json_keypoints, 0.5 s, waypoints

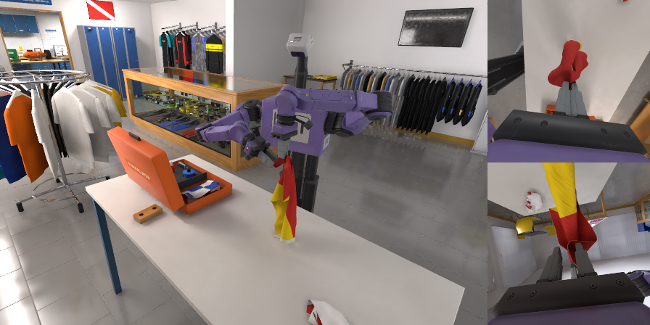R 480 74 339, 24 90 -37, -97 26 0, 28. L 480 108 381, 0 0 -100, 97 -25 0, 4. Base. Camera 1385 456 776, -79 -45 -41, -51 86 2
{"right": {"points": [451.1, -34.0, 384.1, 502.6, 67.5, 339.2, 456.4, 79.8, 339.3]}, "left": {"points": [479.3, 108.5, 501.1, 491.0, 105.1, 381.1, 468.0, 111.1, 381.0]}, "base": [0.0, 0.0, 0.000]}

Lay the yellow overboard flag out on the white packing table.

{"right": {"points": [451.9, -30.8, 382.3, 503.7, 70.6, 337.5, 457.5, 83.0, 337.5]}, "left": {"points": [479.2, 108.2, 501.3, 492.1, 104.5, 381.3, 466.7, 111.2, 381.3]}}
